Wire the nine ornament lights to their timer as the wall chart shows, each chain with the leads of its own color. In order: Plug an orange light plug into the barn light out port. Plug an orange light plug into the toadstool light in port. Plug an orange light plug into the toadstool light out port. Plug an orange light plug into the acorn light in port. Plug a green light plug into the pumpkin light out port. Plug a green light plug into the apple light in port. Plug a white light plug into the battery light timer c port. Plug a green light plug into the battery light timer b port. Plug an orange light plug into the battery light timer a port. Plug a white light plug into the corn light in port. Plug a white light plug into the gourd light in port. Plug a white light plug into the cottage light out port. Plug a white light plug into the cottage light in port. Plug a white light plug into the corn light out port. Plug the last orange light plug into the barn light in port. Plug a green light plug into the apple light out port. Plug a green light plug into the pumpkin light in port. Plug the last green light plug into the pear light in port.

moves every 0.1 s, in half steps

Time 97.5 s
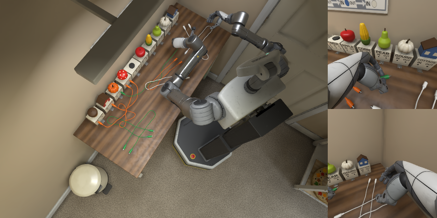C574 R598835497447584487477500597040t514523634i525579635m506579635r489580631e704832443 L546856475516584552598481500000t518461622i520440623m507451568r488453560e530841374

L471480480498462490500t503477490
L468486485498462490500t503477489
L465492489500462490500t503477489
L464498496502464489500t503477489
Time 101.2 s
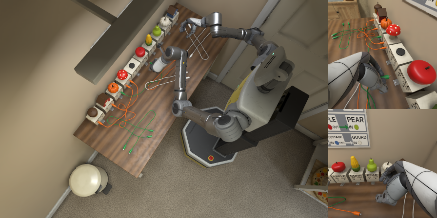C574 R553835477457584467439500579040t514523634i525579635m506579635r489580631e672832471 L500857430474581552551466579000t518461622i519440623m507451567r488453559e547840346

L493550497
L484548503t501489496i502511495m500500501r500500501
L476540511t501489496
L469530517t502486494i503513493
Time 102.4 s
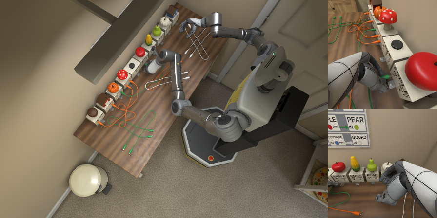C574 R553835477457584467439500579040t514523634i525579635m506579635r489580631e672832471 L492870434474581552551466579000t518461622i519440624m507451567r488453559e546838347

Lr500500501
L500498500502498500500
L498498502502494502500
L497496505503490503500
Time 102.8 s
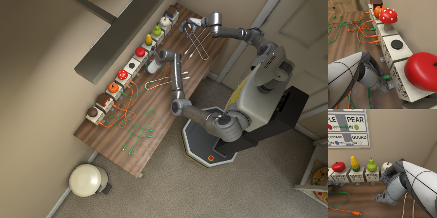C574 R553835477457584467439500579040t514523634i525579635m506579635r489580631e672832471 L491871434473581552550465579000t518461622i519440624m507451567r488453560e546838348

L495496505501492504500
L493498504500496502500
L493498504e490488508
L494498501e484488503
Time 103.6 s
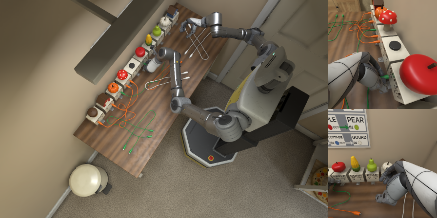C574 R554835477457584467439500579040t514523634i525579635m506579635r489580631e672832471 L489870436470580551547466581000t518461621i523440623m507451568r488453560e545836350

Lt503480491i501519488
L495496503t504478490i498521486
L496498501t503480491i503520487
L496498501t503479490i504521487
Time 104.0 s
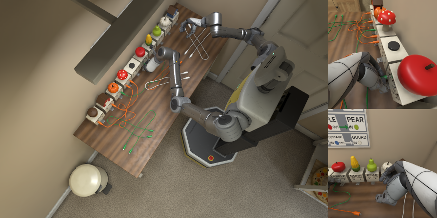C574 R554835477457584467439500579040t514523634i525579635m506579635r489580631e672832471 L488870437470580551547466581000t518461622i519439624m507451568r488453560e544835350

L494498501t503478490i504522486
L492498502t504478490i504522486
L493498504t504478490
L493498504
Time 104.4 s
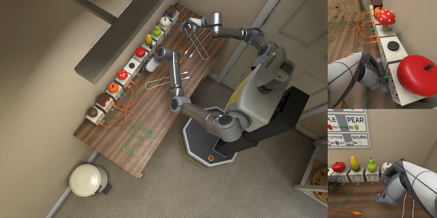C574 R554835477457584467439500579040t514523634i525579635m506579635r489580631e672832471 L488870437470580551547466581000t518461622i519440624m507451568r488453560e544834351

hold
hold
L496498499
L500498498
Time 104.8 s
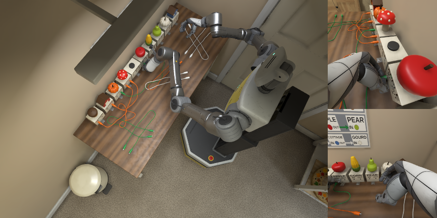C574 R554835477457584467439500579040t514523634i525579635m506579635r489580631e672832471 L488870437470580551547466581000t518461622i519440624m507451568r488453560e544835351

L502498498
hold
hold
L498498500
L494496501
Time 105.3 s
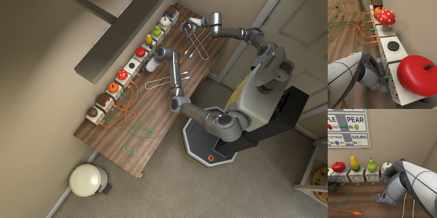C574 R553835477457584467439500579040t514523634i525579635m506579635r489580631e672832471 L488870437470580551547466581000t518461622i519440624m507451568r488453560e544835351

L492494502
L493494504
L491496504
hold
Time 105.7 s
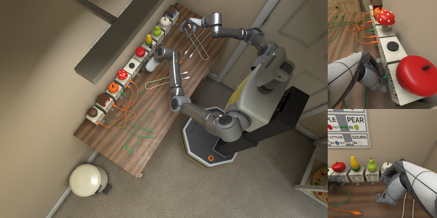C574 R554835477457584467439500579040t514523634i525579635m506579635r489580631e672832471 L488870437470580551547466581000t518460622i519440624m507451568r488453560e544834351

L491498504
L489498505
L491498504
hold
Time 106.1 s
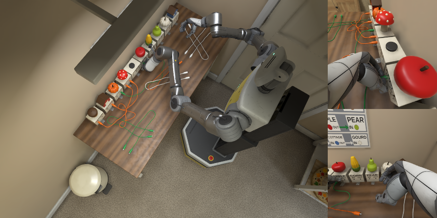C574 R554835477457584467439500579040t514523634i525579635m506579635r489580631e672832471 L487870438470580551547466581000t518461622i519440624m507451568r488453560e544833352

L493498504
L491500504t504478489
hold
hold
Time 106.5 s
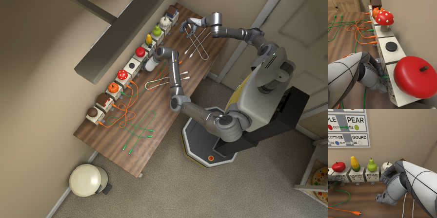C574 R554835477457584467439500579040t514523634i525579635m506579635r489580631e672832471 L487870438470580551547466581000t518461622i519440623m507451568r488453560e544833352

L496500501
L500500498
Lt503478489
Lt503478489
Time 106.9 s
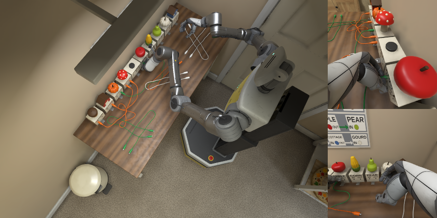C574 R553835477457584467439500579040t514523634i525579635m506579635r489580631e672832471 L487870438470580551547466581000t518461622i519440623m507451568r488453560e544834352

L500500498t503478489
Lt503478489
Lt503478489
L502500498t503478489
Lt503478489
Lt503478489
L503500497t503478489
Lt503478489
Lt503478489
L502500498t503478489
L500500498t503478489
L498500500t503478489
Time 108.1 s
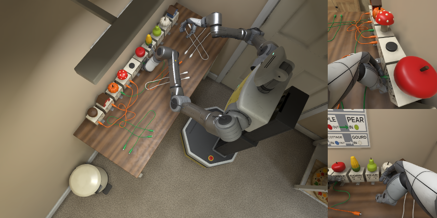C574 R554835477457584467439500579040t514523634i525579635m506579635r489580631e672832471 L487870438470580551547466581000t518461622i519440623m507451568r488453560e544834352

L496500501t503478489
Lt503478489
Lt503478489
L500500500t503478489
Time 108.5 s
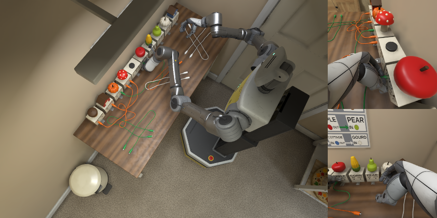C574 R554835477457584467439500579040t514523634i525579635m506579635r489580631e672832471 L487870438470580551547466581000t518461622i519440623m507451568r488453560e544834352

Lt503478489
L500500498t503478489
Lt503478489
Lt503478489
Lt502483493i503516491
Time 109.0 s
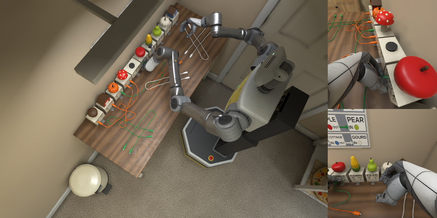C574 R554835477457584467439500579040t514523634i525579635m506579635r489580631e672832471 L487870438470580551547466581000t518461622i519440623m507451568r488453560e544834352

Lt501494498i501506497
Lt500501500i499500500
L500500500i499499500
Lt500501500
Lt500501500i500498500
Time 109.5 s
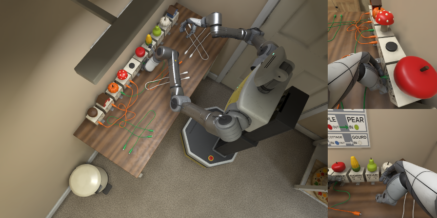C574 R553835477457584467439500579040t514523634i525579635m506579635r489580631e672832471 L487870438470580551547466581001t518462622i519438623m507451568r488453560e544834352

L502498498t499503500i499497500
L502498498t499508500i498491500m500501504r500502503
Lt498510500i498487500m500502507r501503507
Lt498511500i498488500m500502508r501503507
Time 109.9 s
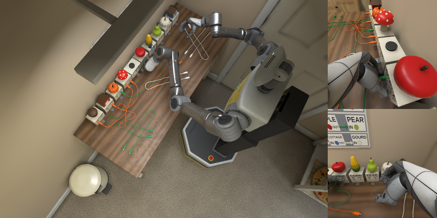C574 R553835477457584467439500579040t514523634i525579635m506579635r489580631e672832471 L487870438470580551547466581015t516471622i517427623m507453573r489456565e544834352

Lt499509500i499492500m499500506r500501506
Lt499504500m499500505r500500504
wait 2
Lr500500501
hold
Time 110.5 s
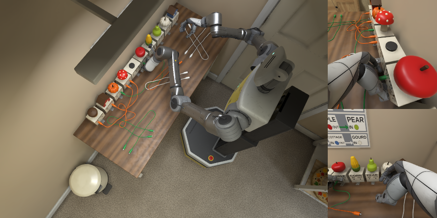C574 R553835477457584467439500579040t514523634i525579635m506579635r489580631e672832471 L487870438470580551547466581023t515477622i517421623m506453580r489456571e544834352

L501496496
L503486495m500500501
L507474492
L516468488500508500500
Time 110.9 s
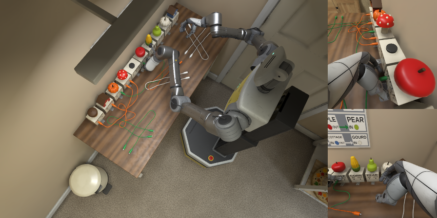C574 R553835477457584467439500579040t514523634i525579635m506579635r489580631e672832471 L487868437470580551547466581023t515477622i517421623m506453580r489456571e544834351

L525470484498516500500e489510476
L530476479497526503500
L532480479495536503500
L532484479495540505500
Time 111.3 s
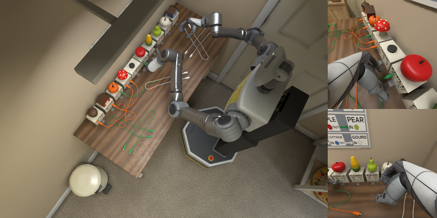C574 R553835477457584467439500579040t514523634i525579635m506579635r489580631e672832471 L495862434480581555565469570023t515477622i517421623m506453581r489456571e542838344

L535484480497540505500
L537488482497540503500
L537490482497538503500e481508453
L536492480497538505500e472502449
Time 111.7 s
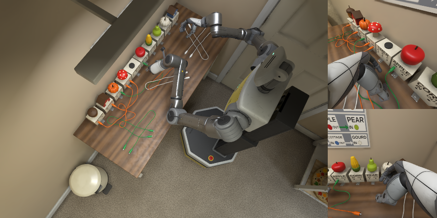C574 R554835477457584467439500579040t514523634i525579635m506579635r489580631e672832471 L503860430493582556583473550023t515477622i517421623m506453581r489456571e539841334

L537492482499540504500e468498448
L537494482499540504500e473500451
L539494481499540504500e480500453
L539496481499540504500e482500455
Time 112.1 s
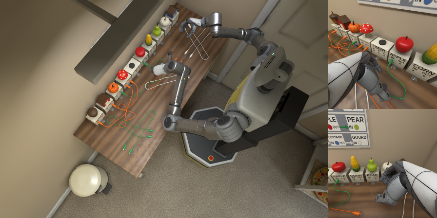C574 R553835477457584467439500579040t514523634i525579635m506579635r489580631e672832471 L511859427505583555594478524023t515477622i517421623m506453581r489456571e534842323

L537496482499540504500e482498455
L537498482499540504500e482496457
L537498484501540506500e482494457
L539500483501540506500e482492457
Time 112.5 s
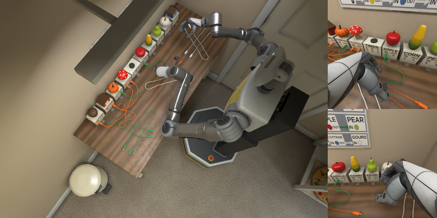C574 R553835477457584467439500579040t514523634i525579635m506579635r489580631e672832471 L519859424516584552598482500023t515477622i517421623m506453581r489456571e531841313

L539500481503538505500e482492457
L537500484503538503500
L537502484503540503500
L537502484503540503500
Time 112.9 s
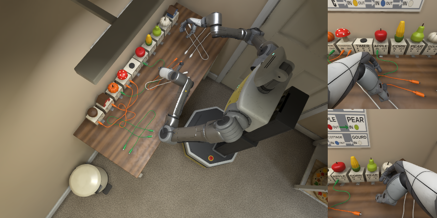C574 R553835477457584467439500579040t514523634i525579635m506579635r489580631e672832471 L528860420528584546594486469023t515477622i517421623m506453581r489456571e527839305

L539504483503540503500
L539504483503540503500
L538504486505540505500e479478468
L538506486505540503500
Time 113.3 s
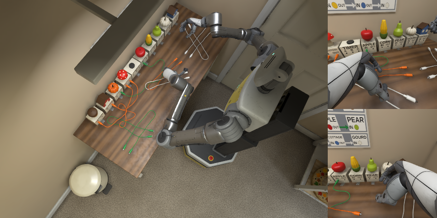C574 R553835477457584467439500579040t514523634i525579635m506579635r489580631e672832471 L537861417537585539581491443023t515477622i517421623m506453581r489456571e524836298

L538508486505538503500
L538508486505538503500
L538510488507540503500
L536512488506540501500
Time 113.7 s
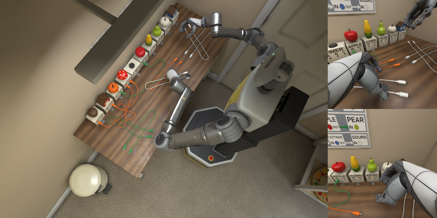C574 R553835477457584467439500579040t514523634i525579635m506579635r489580631e672832471 L546863415544585530562495422023t515477622i517421623m506453581r489456571e521832293

L536514488506540501500
L535518490506540501500
L531522493506538501500e473464506
L524522497504530501500
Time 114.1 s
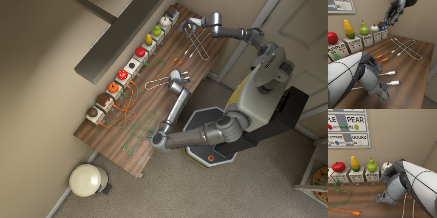C574 R553835477457584467439500579040t514523634i525579635m506579635r489580631e672832471 L553868413550584520538499408023t515477622i517421623m506453581r489456571e516826292

L514520497504522499500
L508512498502512500500
hold
hold
hold
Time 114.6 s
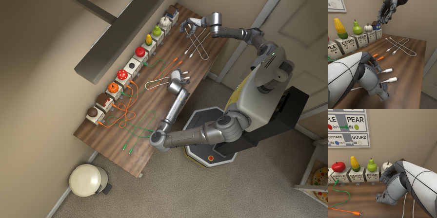C574 R553835477457584467439500579040t514523634i525579635m506579635r489580631e672832471 L554870413551584517531500405023t515477622i517421623m506453581r489456571e514824293

L526514498500508500500t500497500i500503500
L547530498500516500500t501495500i501505500
L545536498500512500500i501505500
L527530500t501495500i501505500
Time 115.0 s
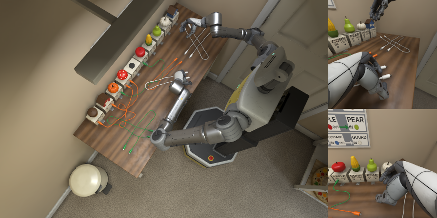C574 R553835477457584467439500579040t514523634i525579635m506579635r489580631e672832471 L561875413553584513524500403017t516473622i518426624m506453581r489456571e516826296

L512522499t501496500i500505500
L504510499t501496500i500505500
L502506498500500500500t500496500i500505500
Li500505500
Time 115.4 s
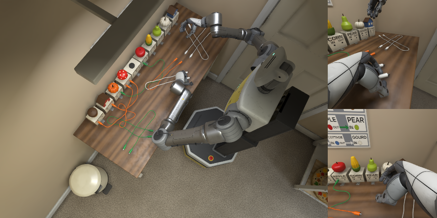C574 R554835477457584467439500579040t514523634i525579635m506579635r489580631e672832471 L563877413553584513524500403011t517469622i518430623m506453580r489456571e517828297

Lt500496501
Li500504501
Lt500497501i500504501
Lt501496500i501504500
